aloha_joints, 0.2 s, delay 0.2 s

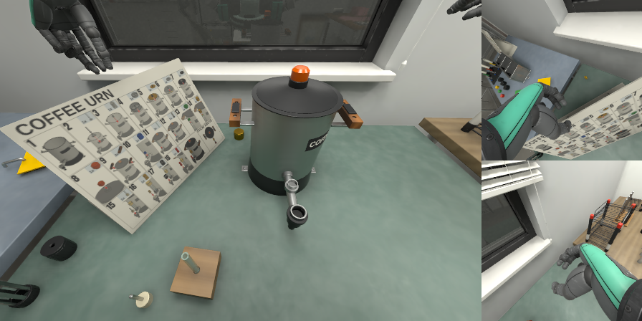R joints 151 66 -104 93 -104 83 -76, 623 -377 1135, 54 35 -77, 43 -90 -11, 35, tips 15 22 125, 24 71 126, 7 72 125, -10 40 66, -21 39 60. L joints 143 41 -113 67 93 -102 83, 617 328 1043, -13 -25 -96, -41 -87 28, 32, tips 15 -24 124, 24 -70 125, 6 -70 125, -10 -40 66, -21 -39 59. Torso joints 135. Base. Head 2 30. Camera 209 3 1169, 69 3 -72, 3 -100 -1
[2.494, 0.717, -1.966, 1.171, 1.619, -1.787, 1.453, 0.33, 0.015, -0.024, 0.124, 0.024, -0.070, 0.125, 0.006, -0.070, 0.125, -0.010, -0.040, 0.066, -0.021, -0.039, 0.059, 2.633, 1.150, -1.822, 1.630, -1.823, 1.444, -1.326, 0.36, 0.015, 0.022, 0.125, 0.024, 0.071, 0.126, 0.007, 0.072, 0.125, -0.010, 0.040, 0.066, -0.021, 0.039, 0.060, 0.135, 0.000, 0.000, 0.000, 0.036, 0.531]

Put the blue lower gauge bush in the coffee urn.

[2.521, 0.719, -1.929, 1.098, 1.588, -1.761, 1.205, 0.34, 0.015, -0.023, 0.124, 0.024, -0.071, 0.125, 0.006, -0.070, 0.125, -0.010, -0.040, 0.065, -0.021, -0.039, 0.059, 2.633, 1.150, -1.822, 1.630, -1.823, 1.443, -1.326, 0.36, 0.015, 0.022, 0.125, 0.024, 0.071, 0.126, 0.007, 0.072, 0.125, -0.010, 0.041, 0.066, -0.021, 0.039, 0.060, 0.135, 0.000, 0.000, 0.000, 0.036, 0.531]
